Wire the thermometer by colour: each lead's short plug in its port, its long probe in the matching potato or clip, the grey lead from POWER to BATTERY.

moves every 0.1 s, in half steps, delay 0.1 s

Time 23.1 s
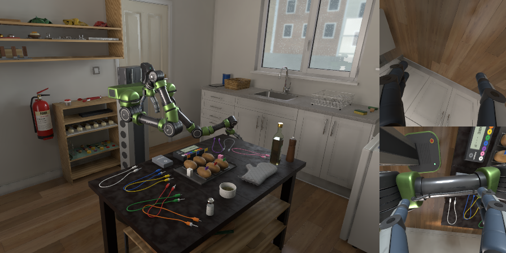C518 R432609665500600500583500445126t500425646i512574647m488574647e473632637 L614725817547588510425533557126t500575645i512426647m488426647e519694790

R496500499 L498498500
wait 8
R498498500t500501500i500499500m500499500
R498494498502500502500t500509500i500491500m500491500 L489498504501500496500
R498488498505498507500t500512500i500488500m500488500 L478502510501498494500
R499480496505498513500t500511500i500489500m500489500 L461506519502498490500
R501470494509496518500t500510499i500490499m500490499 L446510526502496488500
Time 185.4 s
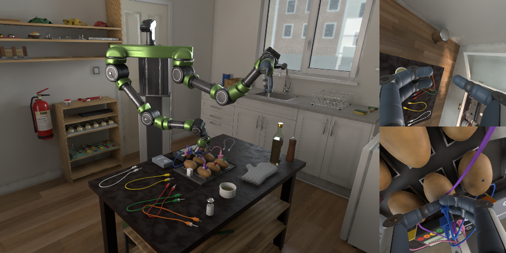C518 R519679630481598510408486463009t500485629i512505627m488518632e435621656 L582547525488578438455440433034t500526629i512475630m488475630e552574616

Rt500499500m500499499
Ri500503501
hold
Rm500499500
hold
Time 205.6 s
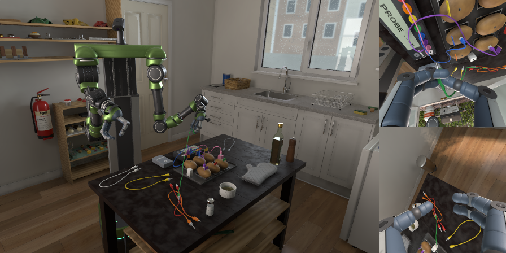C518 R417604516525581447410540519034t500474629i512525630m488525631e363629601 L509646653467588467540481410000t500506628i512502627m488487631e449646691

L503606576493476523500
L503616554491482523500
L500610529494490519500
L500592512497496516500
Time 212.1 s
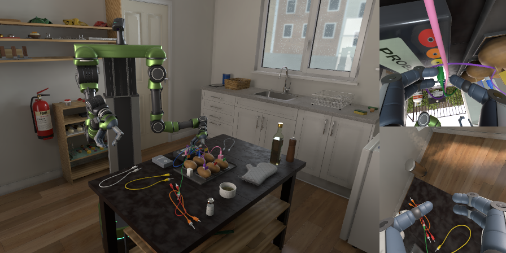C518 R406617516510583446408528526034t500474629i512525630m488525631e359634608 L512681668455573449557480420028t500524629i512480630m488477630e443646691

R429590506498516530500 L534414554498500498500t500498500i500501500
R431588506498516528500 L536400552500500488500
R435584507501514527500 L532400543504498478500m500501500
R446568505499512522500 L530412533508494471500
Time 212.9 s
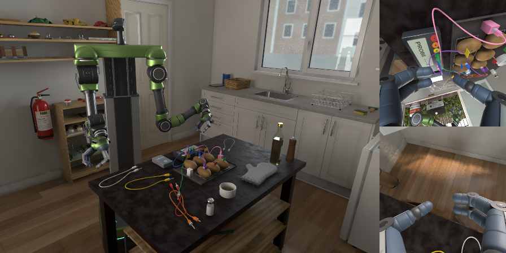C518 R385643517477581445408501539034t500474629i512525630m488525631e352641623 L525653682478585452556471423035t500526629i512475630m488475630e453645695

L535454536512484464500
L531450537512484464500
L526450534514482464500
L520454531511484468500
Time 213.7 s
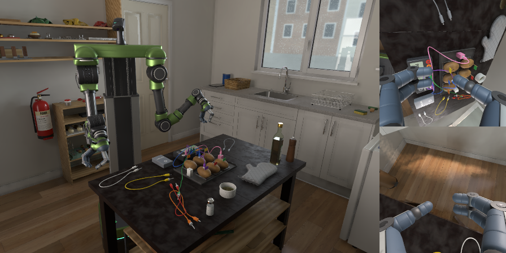C518 R385643517477581445408501540034t500474629i512525630m488525631e352641623 L534639692516591463556460428035t500526629i512475630m488475630e452645696

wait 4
L498500502
hold
hold
L498500500 B501500504
B503501516
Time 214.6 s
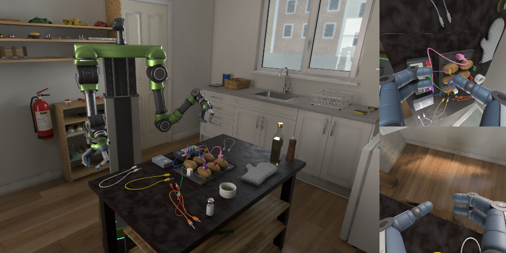C518 R385643517477581445408501539034t500474629i512525630m488525631e352641623 L534639692517591463557460428035t500526629i512475630m488475630e452645696

B507502533
B511503548
B513503559
B514504566
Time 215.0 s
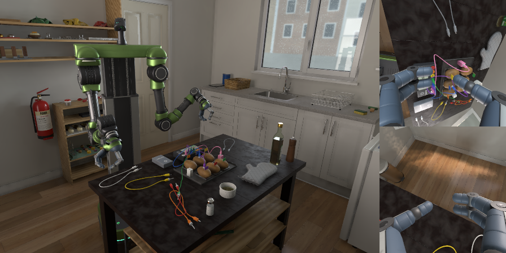C518 R411643515485581443404501527034t500474629i512525630m488525631e364641616 L535640709522591466566460436035t500526629i512475630m488475630e453645701

B515504568
R497498504500502500500 B514504565
B512503557
R498498502 B509502545
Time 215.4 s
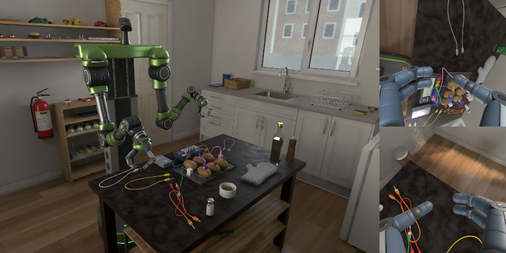C518 R448643519496581441400501509034t500474629i512525630m488525631e382641609 L533640733528591470577460450035t500526629i512475630m488475630e453645709

B506501529
B503501513
B502500511
B505499523
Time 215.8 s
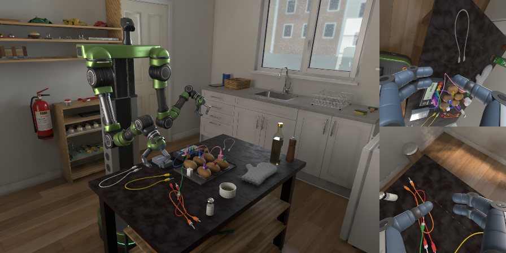C518 R458643522499581441400501503034t500474629i512525630m488525631e388641607 L531640740530591472579460454035t500526629i512475630m488475630e453645712

B509499540
B513499554
B514498563
B515498567
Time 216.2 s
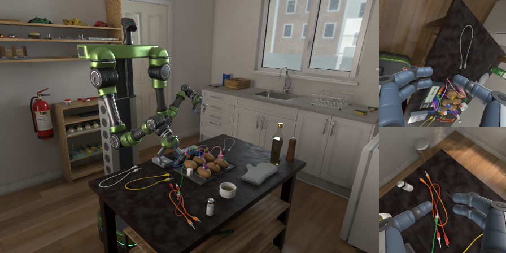C518 R481643528507581441401501490034t500474629i512525630m488525631e398641605 L525639754533591476585460465035t500526629i512475630m488475630e451645715

B515498566
B514498560
B511499550
B508499536
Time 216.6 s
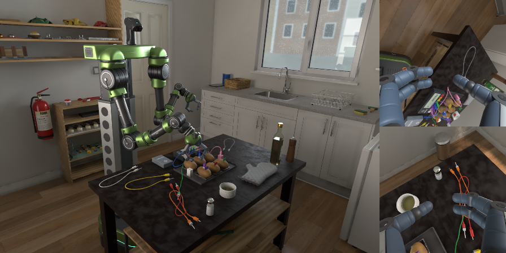C518 R512643542517581443404501472034t500474629i512525630m488525631e416641602 L512640772537591483590460482035t500526629i512475630m488475630e447645721

B504500519
hold
hold
hold
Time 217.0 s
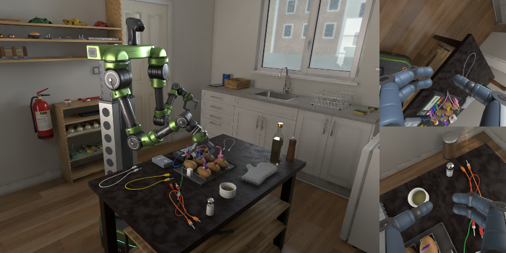C518 R519643548520581444406501467034t500474629i512525630m488525631e423641602 L509640777538591485591460486035t500526629i512475630m488475630e446645723

hold
hold
R488512498497500504500
R476528497494500507500
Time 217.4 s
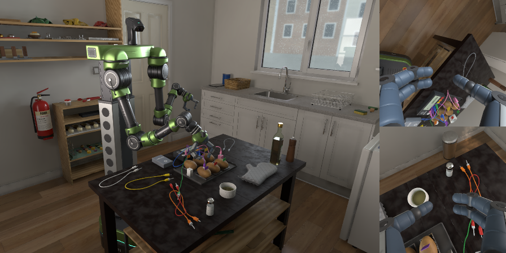C518 R520643547520581444406501467034t500474629i512525630m488525631e423641602 L509640777538591485591460486035t500526629i512475630m488475630e446645723

R457552493490500510500
R443572490485500515500
R433588488482500519500
R429592485481498521500
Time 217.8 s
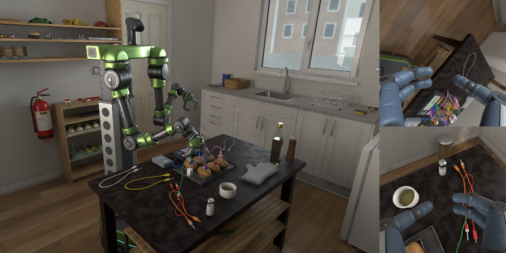C518 R512653546514578439406492467034t500474629i512525630m488525631e417643605 L509640777538591485591460486035t500526629i512475630m488475630e446645723

R429594485481498521500
R429592485482500519500
R429592487482500519500
R431588488482500519500
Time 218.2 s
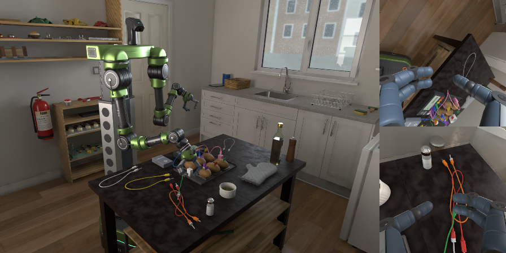C518 R500669543506572431408477468034t500474629i512525630m488525631e405645610 L509640777538591485591460486035t500526629i512475630m488475630e446645723

R443574490487500516500
R458552493489500512500
R476528495
R488512500
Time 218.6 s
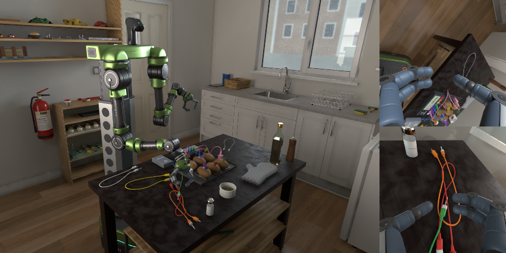C518 R491681541500566425411466471034t500474629i512525630m488525631e397646613 L509640777538591485591460486035t500526629i512475630m488475630e446645723

hold
hold
hold
R494512499500502500500t500504500i500496500m500496500
R488524498500504500500t500505500i500495500m500495500
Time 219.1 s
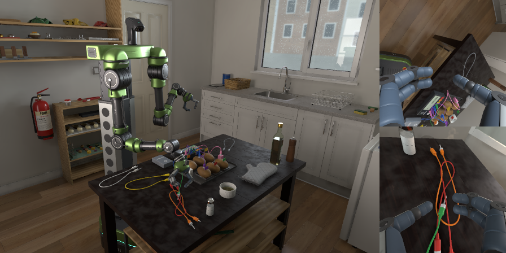C518 R490682541499566425411465471034t500474629i512525630m488525631e396646614 L509640777538591485591460486035t500526629i512475630m488475630e446645723

R484532497500508500500m500495500
R484534499500508500500t500500501i500500501m500499500
R486534499t500506497i500496498m500496498
R490534500t500502500i500497500m500498500
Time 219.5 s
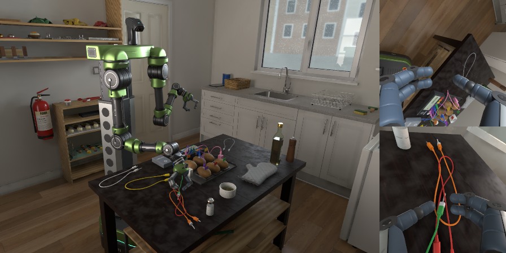C518 R488687541496566425410465474025t500478629i512521631m488520631e395646614 L509640777538591485591460486035t500526629i512475630m488475630e446645723

R494528499t500507497i500495498m500495498
R498520500t500501502i500498501m500498501
R498512500t500503502i500496501m500496501
R498506500t500503502i500496501m500496501
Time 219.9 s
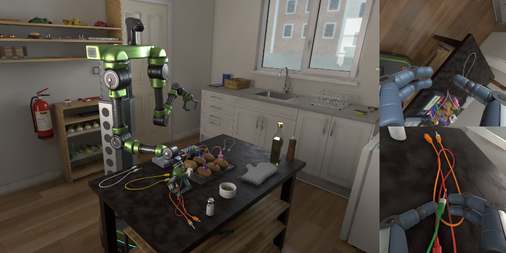C518 R487692541496566425410465475016t500484628i512517629m488517629e395646614 L509640777538591485591460486035t500526629i512475630m488475630e446645723

R498504500t500505500i500495500m500495500
R498504500t500505500i500495500m500495500
Rt500505500i500495500m500495500
Rt500503500i500495500m500499500
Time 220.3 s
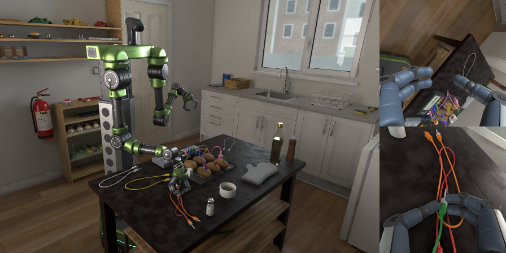C518 R487693541496566425410465475008t500487629i512512630m488513631e395646614 L509640777538591485591460486035t500526629i512475630m488475630e446645723

Rt500499500i500495500
Ri500495500m500500499
Ri500495500
Ri500495500
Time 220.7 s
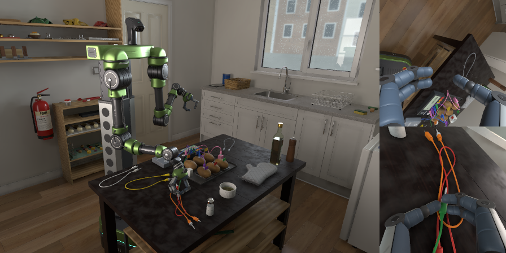C518 R487693541496566425410465475004t500488630i512506631m488513631e395646614 L509640777538591485591460486035t500526629i512475630m488475630e446645723

Rt500501500i500497500
Rt500509494i500495496m500492496
Rt500517487i500489491m500486492
Rt500521483i500486489m500482489
